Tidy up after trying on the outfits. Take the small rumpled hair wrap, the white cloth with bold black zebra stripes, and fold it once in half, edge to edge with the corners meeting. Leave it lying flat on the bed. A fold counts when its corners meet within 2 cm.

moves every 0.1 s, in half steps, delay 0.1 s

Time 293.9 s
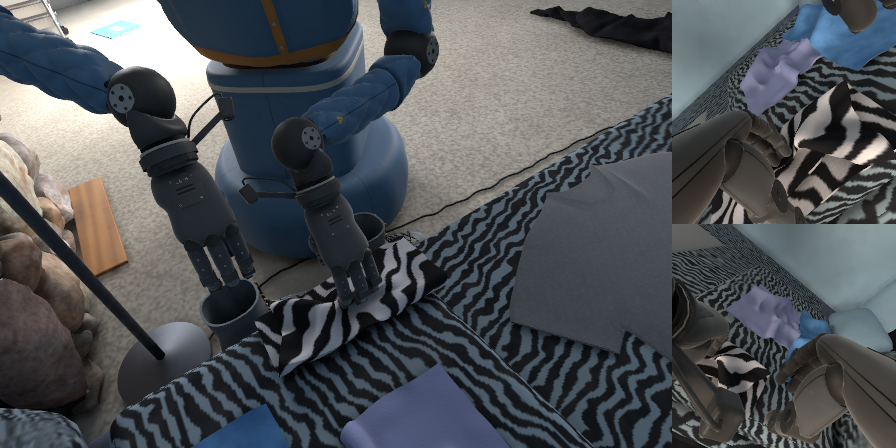C545 R455599336500600500547500412032t517522624i526571625m506571624r485571621e376525390 L488626345498600503450497586069t513509623i526423624m506425625r485425621e525574427

L490502515
L494502510
hold
hold
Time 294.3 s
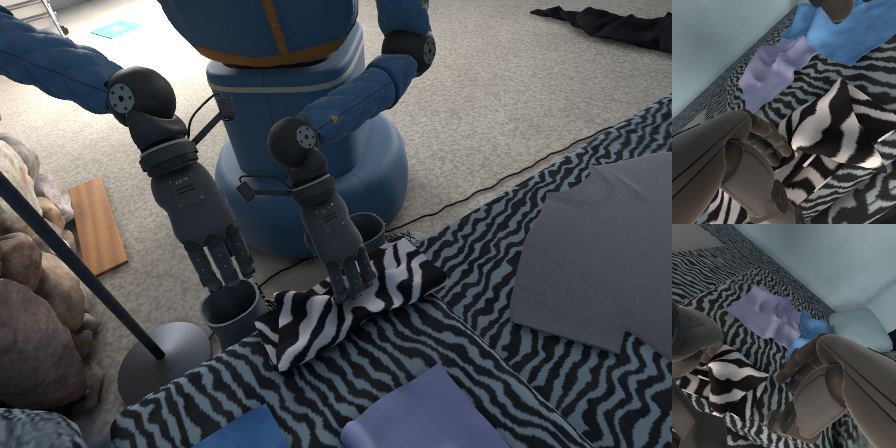C545 R455599336500600500547500412032t517522624i526571625m506571624r485571621e376525390 L486628347498600502450497586069t513509623i526423624m506424625r485424621e524574429

L499498503
R497496499 L499496503
R480496491500498500500 L503480498
R465498481497494499500 L507462496
R468502486493486497500 L512452500497502499500
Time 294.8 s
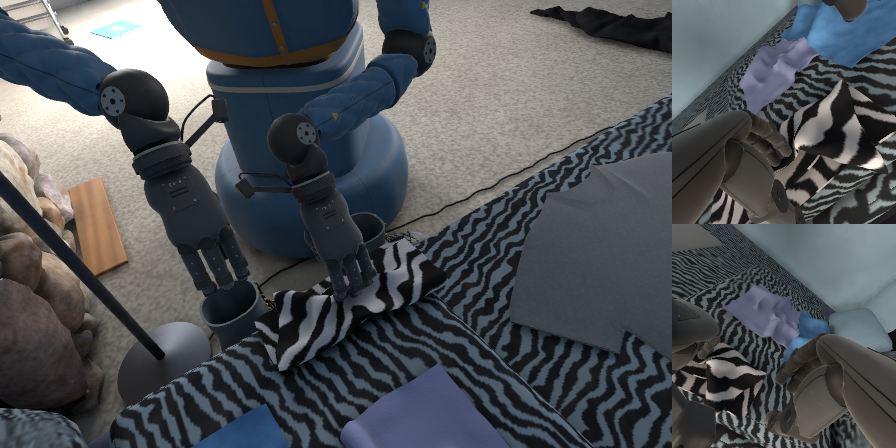C545 R453599334500600500548500412032t517522624i526571625m506571624r485571621e375524390 L486625347498600503450497586069t513509623i526423624m506424625r485424621e525574429

R479506496489478493500 L516452511493504497500
R488512503484476489500 L523464523488506491500e535494519
R492520510483478487500 L528476532482508490500
R498524515481480483500 L529484534478510490500
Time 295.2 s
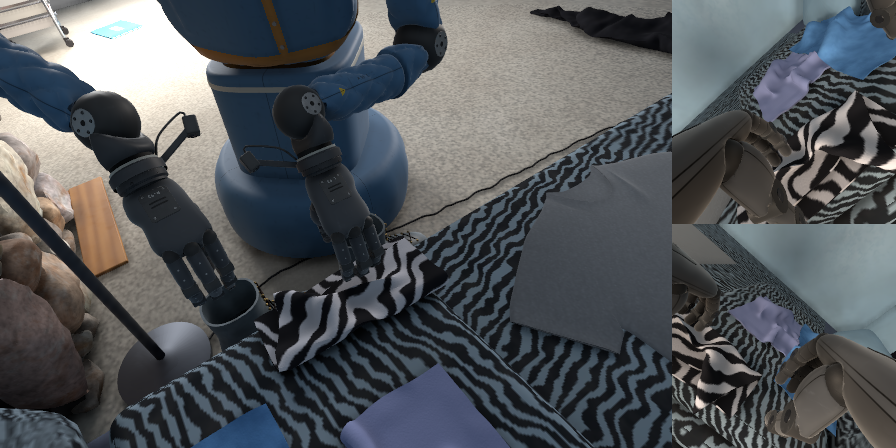C545 R449602333509599489562486423032t517522624i526571625m506571624r485571621e367527393 L492616351503600494454507588069t513509623i526423624m506425625r485424621e533573435

R499526517480482482500 L525490534477512488500
R500528519480488482500 L517494532474510488500
R500526519482492481500e489584564 L508498530471510487500
R503526521483494482500e499588573 L505500527471512487500
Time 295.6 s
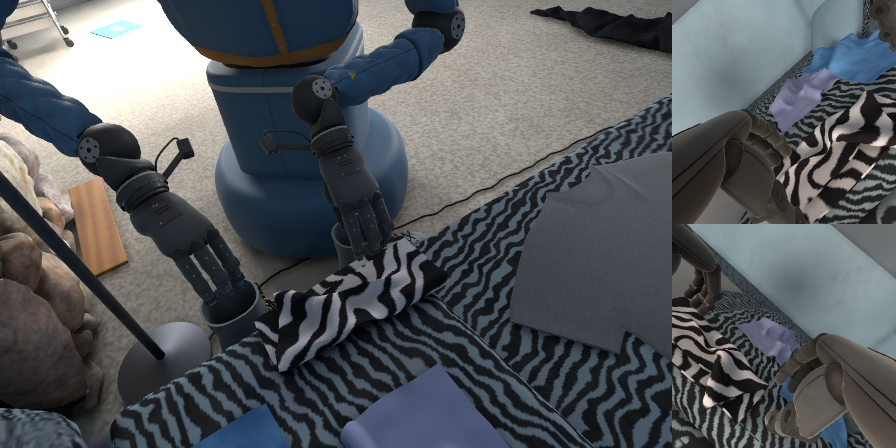C545 R449608337524594477567466434032t517522624i526571625m506571624r485571621e362542404 L496615357511596473463529588069t513509623i526423624m506425625r485424621e541570445

R505526520484498484500e511580570 L502500527471512490500
R506528522484498484500e518568566 L501502525472510491500
R507526524484498484500e520554558 L499502526472510491500
R509524523485498486500 L498504524469510491500
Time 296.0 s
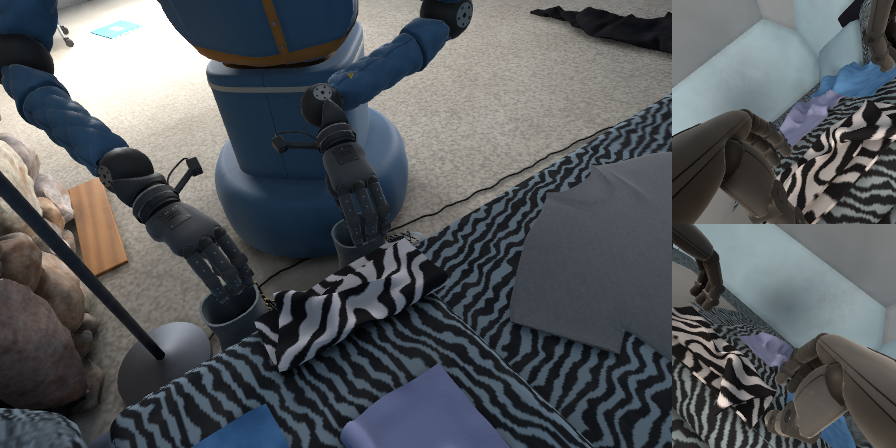C545 R451614340535588467564452439032t517522624i526571625m506571624r485571621e364554416 L496615361515588455472548583069t513509623i526423624m506425625r485424621e544568450

R512524523486498485500 L498504524469510491500
R511522522486500485500 L497504523472510491500
R511520522487500487500 L496502521474508495500
R509516518489500490500 L496502516478506494500
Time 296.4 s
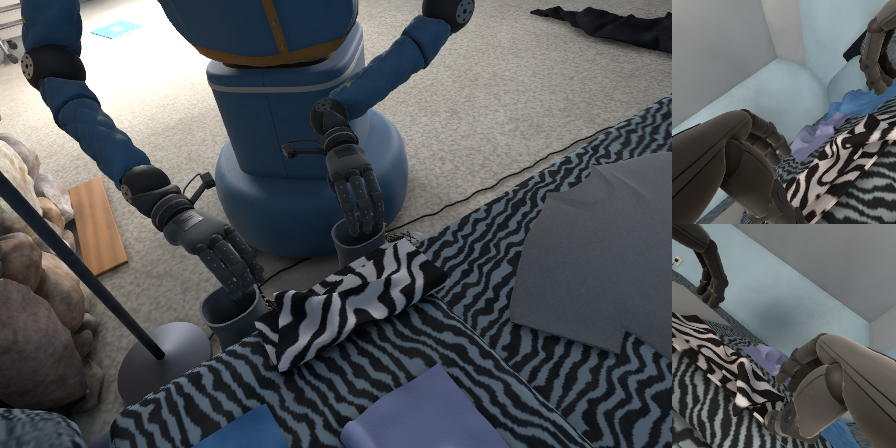C545 R453619345544580459558439446032t517522624i526571625m506571624r485571621e368563426 L496616366516574435482567572069t513509623i526423624m506425625r485424621e546566453

R505512513493500492500 L497502511484504496500
R504504507495500496500 L499500505492504498500
hold
hold
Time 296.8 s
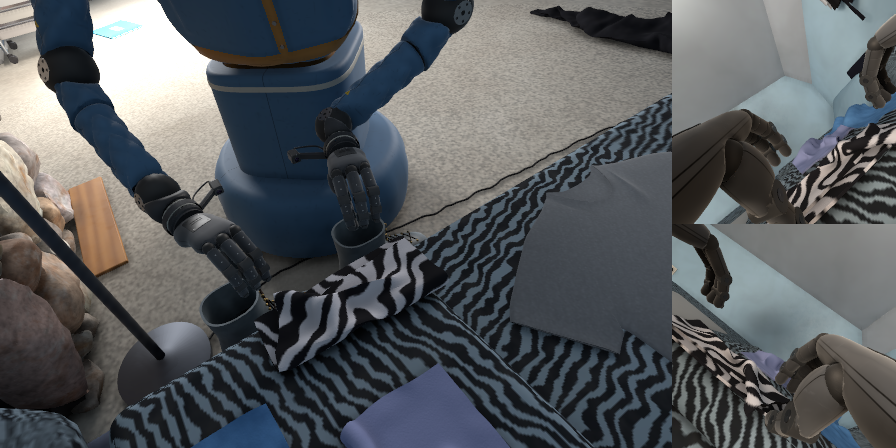C545 R455621347548575455555434449032t517522624i526571625m506571624r485571621e372566430 L495616368516567427486574565069t513509623i526423624m506425625r485424621e545566453

hold
R502506496
R505514492
R508516493
R509514492e522494478
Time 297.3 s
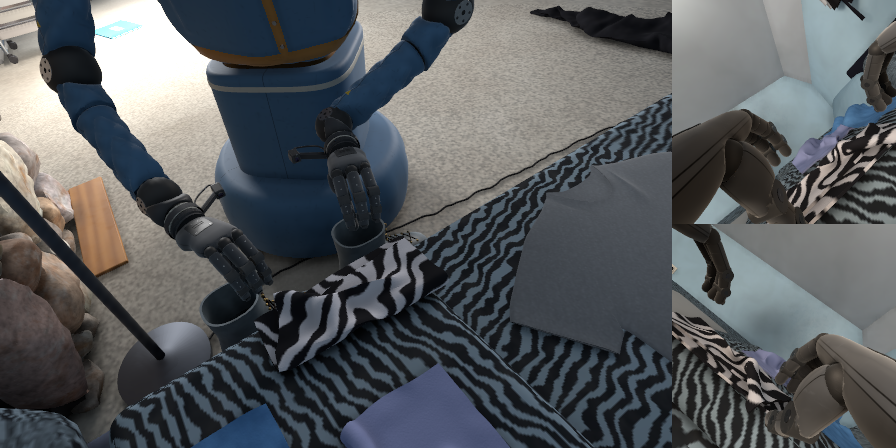C545 R455623346548575455555434449032t517522624i526571625m506571624r485571621e374565428 L495616368516567427486574566069t513509623i526423624m506425625r485424621e545566453

R511512491e522490475
R513508490
R515504491
R518500491
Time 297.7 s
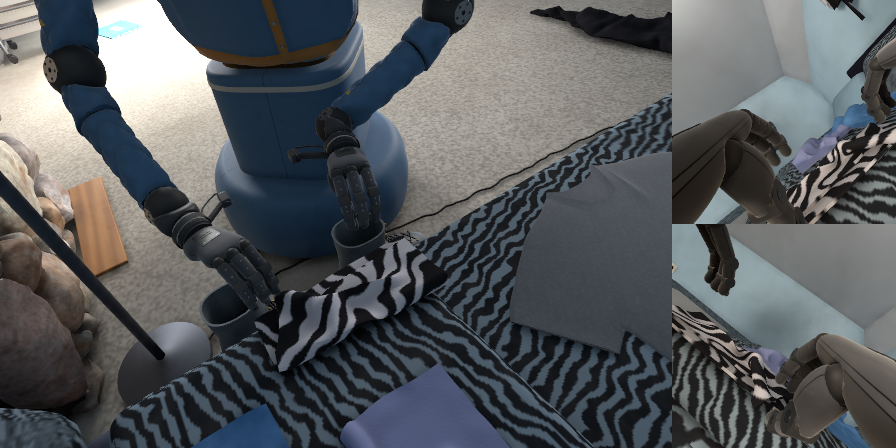C545 R458627344548575455555434449032t517522624i526571625m506571624r485571621e379564424 L495616368516567427486574566069t513509623i526423624m506425625r485424621e545566453

R521498492
R519498493
R519492496
R513488499
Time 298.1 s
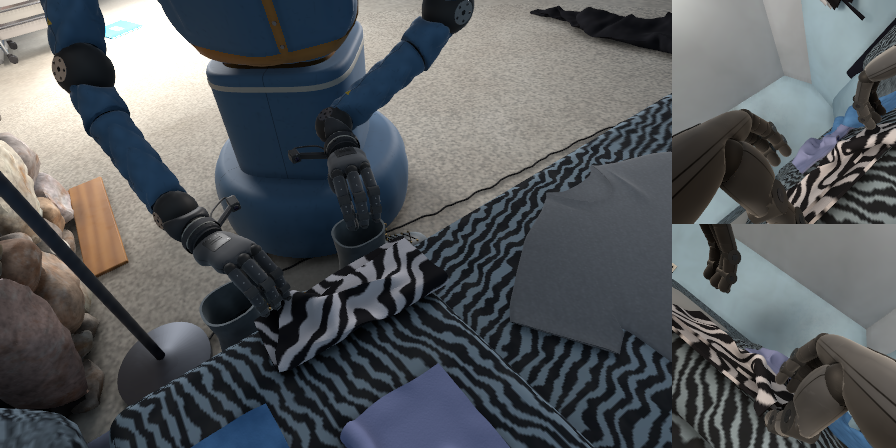C545 R463627341548575455555434449032t517522624i526571625m506571624r485571621e385563421 L495616368516567428486574566069t513509623i526423624m506425625r485424621e545566453

R507490500
hold
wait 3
Ri501506500m500505500r499506500
Ri501514501m500511501r499513501
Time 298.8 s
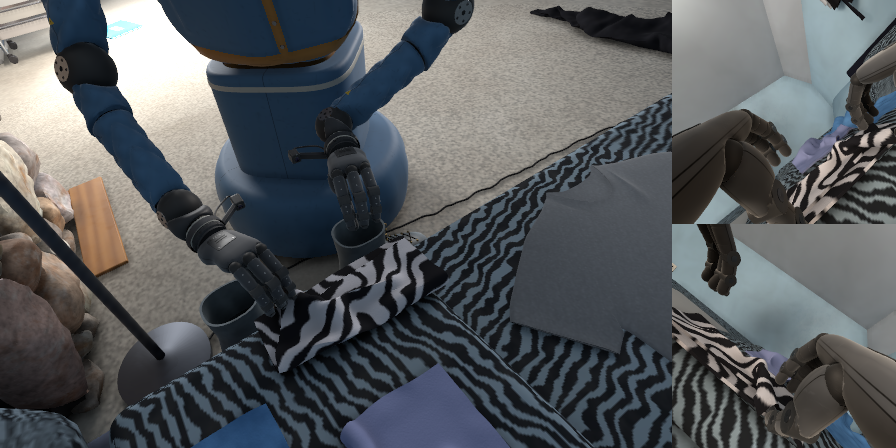C545 R464626341548575455555434449034t517522624i526573625m506572625r485573621e385563421 L495616368516567427486574566069t513509623i526423624m506425625r485424621e545566453

Ri501514501m500514502r499514501
Ri501514500m500514502r499514500
Ri501512499m500512500r499514499
Ri501509499m500511499r499512499
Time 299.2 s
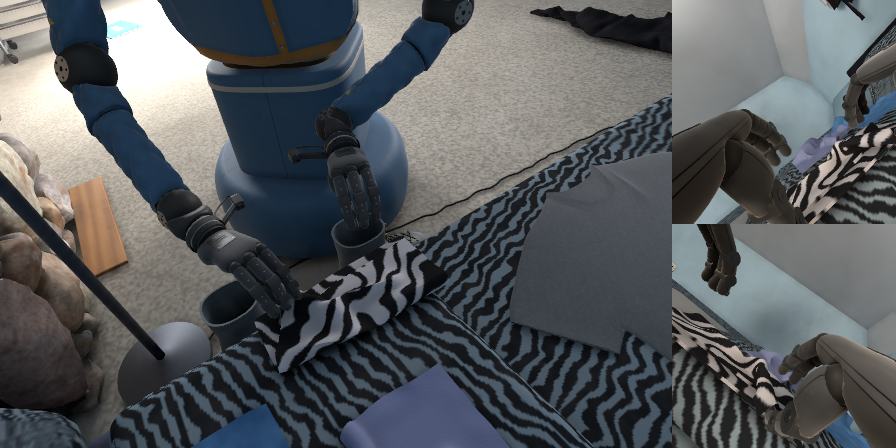C545 R464626341548575455555434449050t517522624i527590626m506588627r484589622e385563421 L495616368516567427486574566069t513509623i526423624m506425625r485424621e545566453

Ri501506499m500509498
Ri500504500
Rm500503499
hold
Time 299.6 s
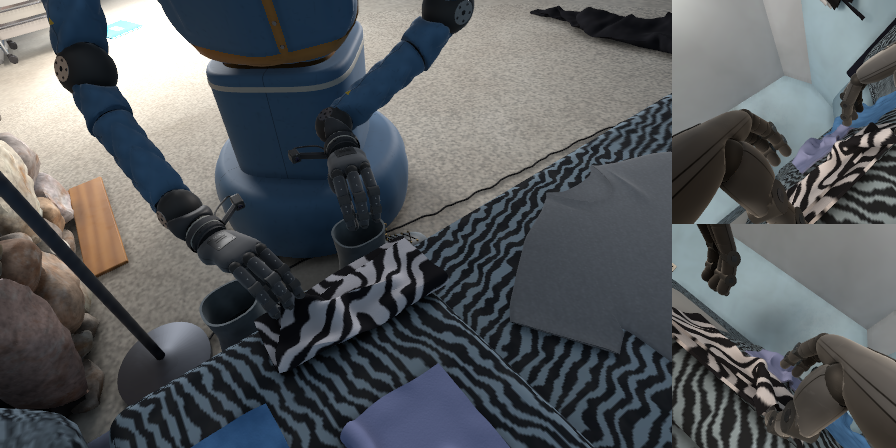C545 R464626341548575455555434449060t517522624i528598625m506599625r483599621e385563421 L495616368516567427486574566069t513509623i526423624m506425625r485424621e545566453

hold
hold
R491498505
R484502507
R484510507
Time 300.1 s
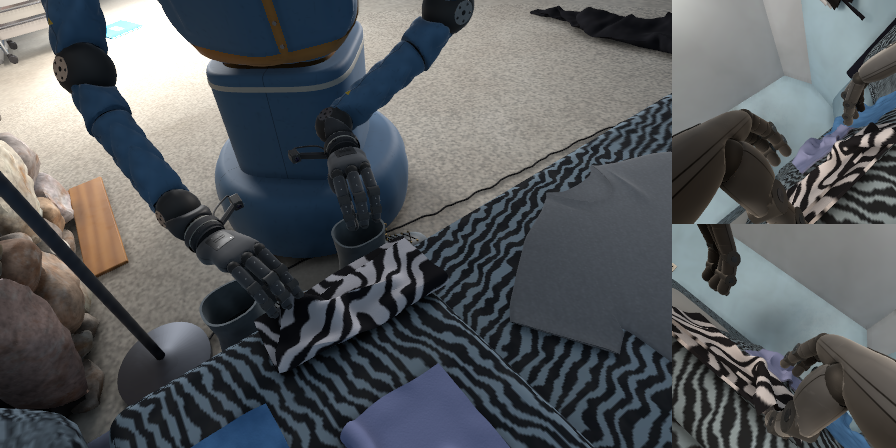C545 R463627342548576455555434449060t517522624i528599625m506599624r483599621e385563422 L495616368516567427486574566069t513509623i526423624m506425625r485424621e545566453

R490514503
R498518501
R503516501e529490483
R503508501e520492486
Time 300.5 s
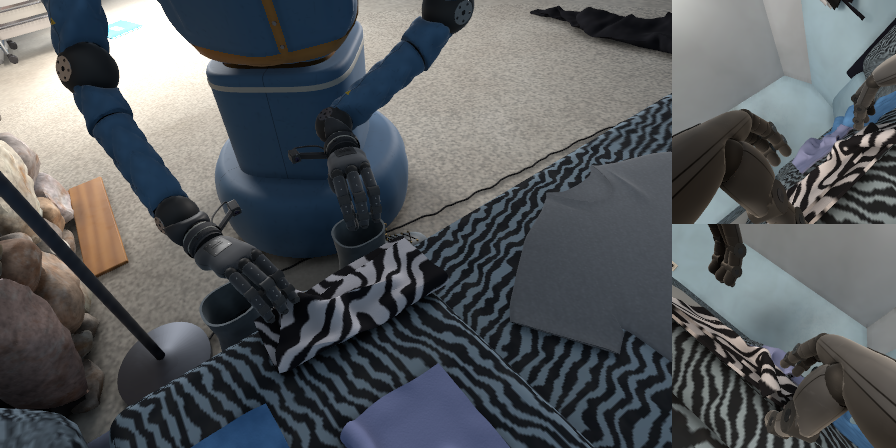C545 R461631342548575455555434449060t517522624i528599625m506599624r483599621e386563421 L495616368516567428486574566069t513509623i526423624m506425625r485424621e545566453

hold
R498496501
hold
hold
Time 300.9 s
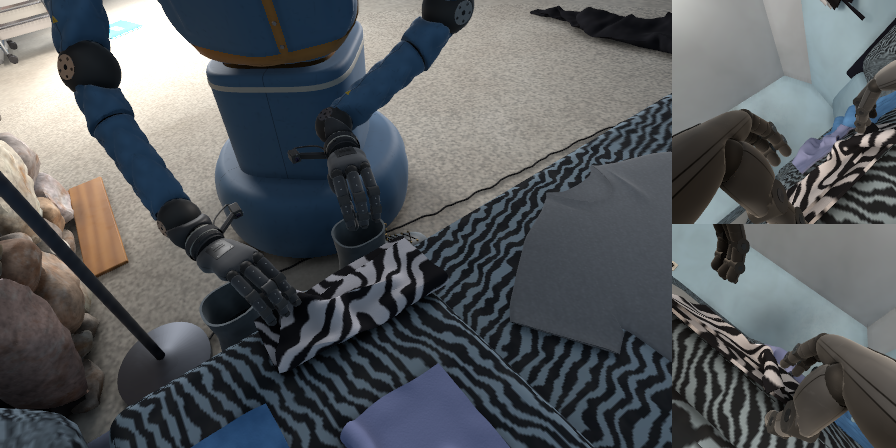C545 R461632342548575455555434449060t517522624i528599625m506599624r483599621e388562420 L495616368516567427486574566069t513509623i526423624m506425625r485424621e545566453

hold
R509496504
R520496507
R523492507
R517490506
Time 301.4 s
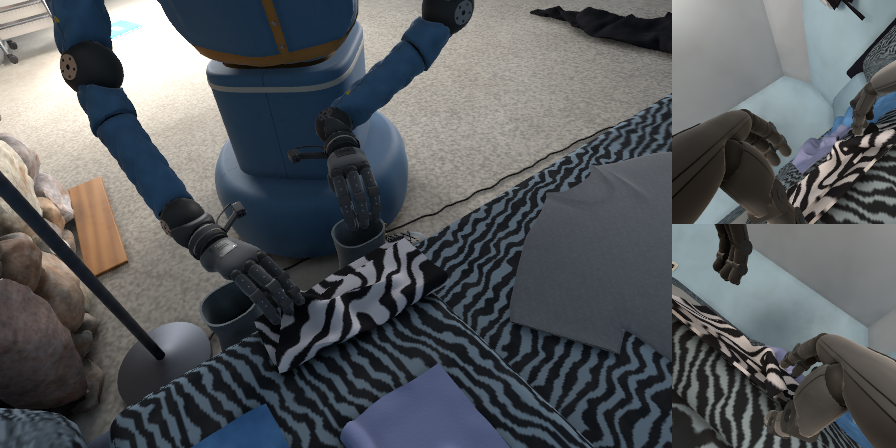C545 R463632342548575455555434449060t517522624i528599625m506599624r483599621e389563420 L495616368516567427486574566069t513509623i526423624m506425625r485424621e545566453

R512482505
R507476503
R504474502
R503476501
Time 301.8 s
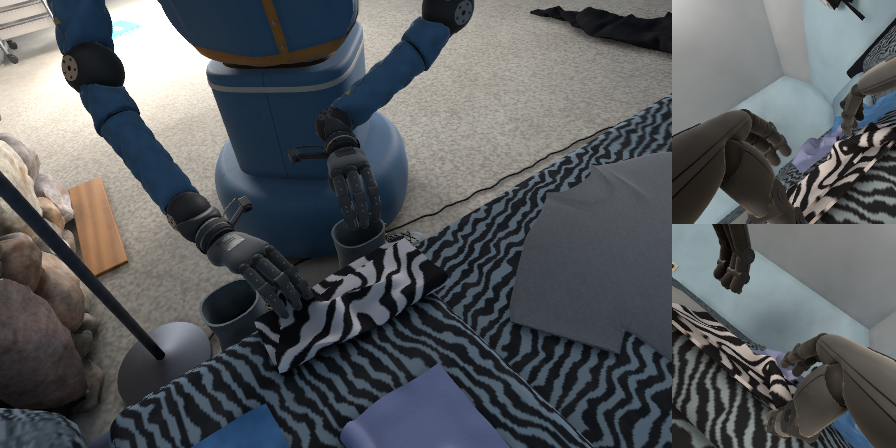C545 R466629343548575455555434449060t517522624i528599625m506599624r483599621e388563421 L495616368516567427486574566069t513509623i526423624m506425625r485424621e545566453

R503476498
R504478495
R503486498
hold
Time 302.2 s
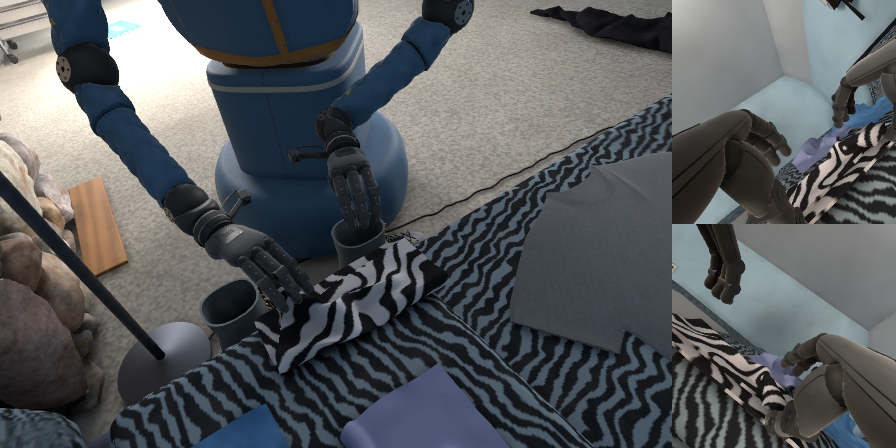C545 R467624342548575455555434449060t517522624i528599625m506599624r483599621e386564422 L495616368516567427486574566069t513509623i526423624m506425625r485424621e545566453

hold
Ri500498500m500493500r501493500
Ri499488502m500486500r501486501
Ri499486502m500487500r501486501
Ri499486501m500489500r501486500
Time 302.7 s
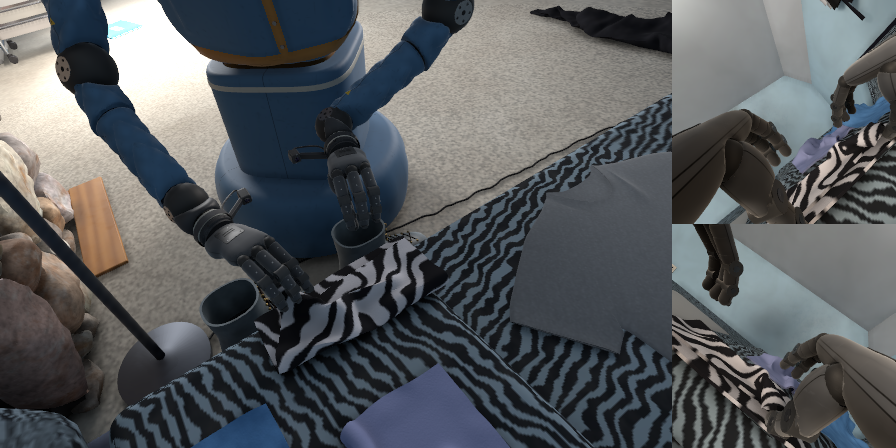C545 R467624342548575455555434449054t517522624i528595626m506592625r483592622e386564422 L495616368516567427486574566069t513509623i526423624m506425625r485424621e545566453

Ri499490500m500490500r501486499
Ri499493499m500490500
Ri499494499m500491500
Ri500495499
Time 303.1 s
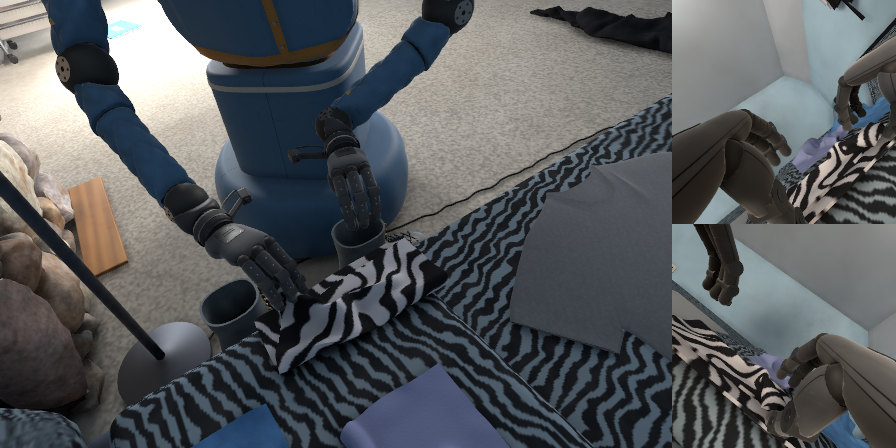C545 R467624342548575455555434449039t517522624i526579627m506578625r485574621e386564422 L495616368516567427486574566069t513509623i526423624m506425625r485424621e545566453

Ri500495499
hold
Ri500498499
hold
Rt500502500i500496500m500497500r500497500
R499498503t500505500i500495500m500495500r500495500
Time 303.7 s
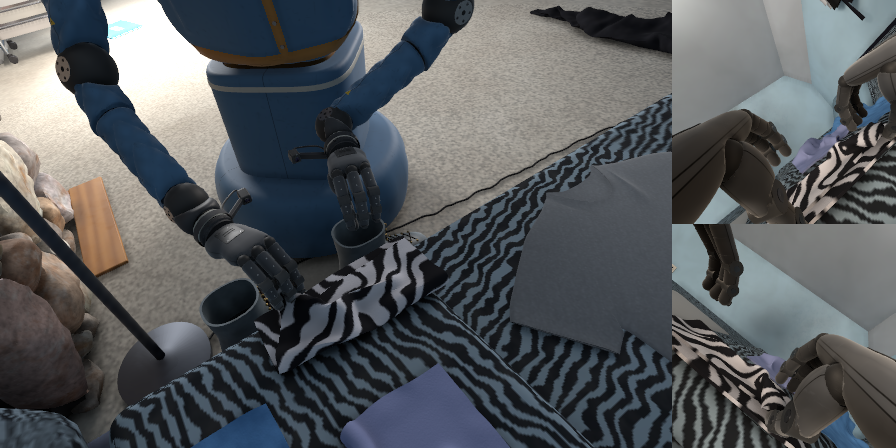C545 R467624342548575455555434449033t517522624i526572625m506572625r485573621e386564422 L495616368516567427486574566069t513509623i526423624m506425625r485424621e545566453

R498500504i500495500m500495500r500495500
R498502504t500505500i499494500m500495500r500495500
R498502504t500504500i500495500m500495500r500495500
R498500504t500504500i499494500m500495500r500495500
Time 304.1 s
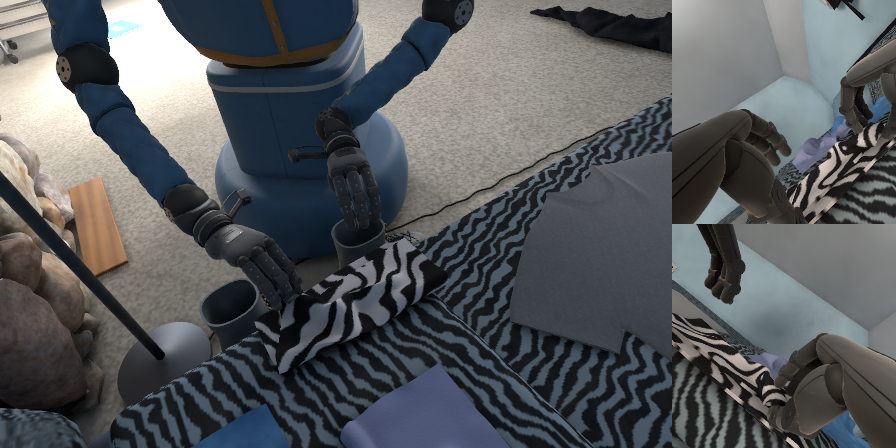C545 R467625342548575455555434449020t517528624i525565625m506566625r486566621e386564422 L495616368516567427486574566069t513509623i526423624m506425625r485424621e545566453

R498502504t500505500i499494500m500495500r500494500
R496502505t500505500i499494500m500495500r500494500
R498500504t500505500i499494500m500495500r501494500
R496502505t500505500i499494500m500495500r501494500
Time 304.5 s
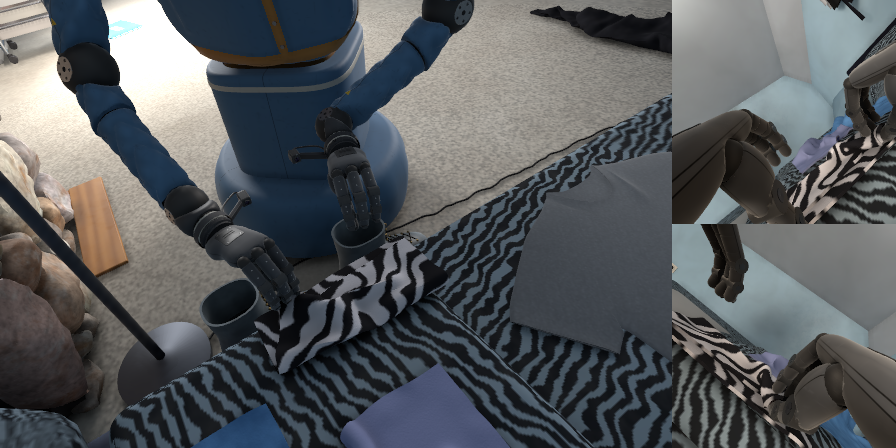C545 R467626343548575455555434449008t517534624i524558625m506559625r486559621e386564422 L495616368516567427486574566069t513509623i526423624m506425625r485424621e545566453

R498502504t500505500i499493500m500495500r501494500
Rt500505500i499493499m500495500r501494500
Rt500507499i499493498m500494499r501494500
Rm500494500
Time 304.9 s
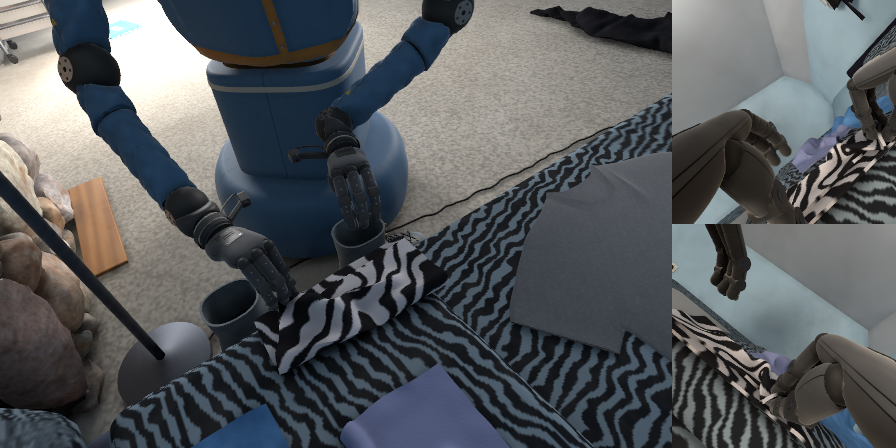C545 R466627343548575455555434449001t516536625i524553626m506553625r487551622e386564422 L495616368516567427486574566069t513509623i526423624m506425625r485424621e545566453

Rt501505499i500496499m500498500r500497499
Rt502518494i499489496m500496497
Rt504530487i498481492m500492495
Rt506538481i498476489m500489494
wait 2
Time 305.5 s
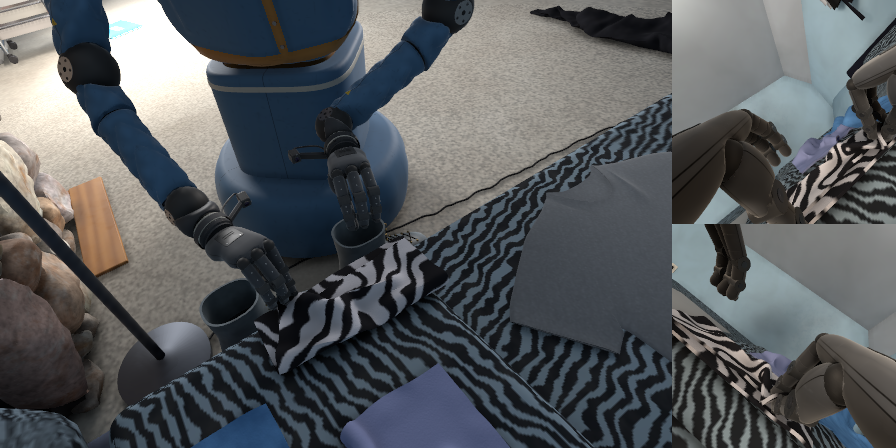C545 R466627343548575455555434449000t516538624i524552625m506552625r487547621e386564422 L495616368516567427486574566069t513509623i526423624m506425625r485424621e545566453

R497488499
R495476496500498500500
R493470492503496501500
R494468490503494501500
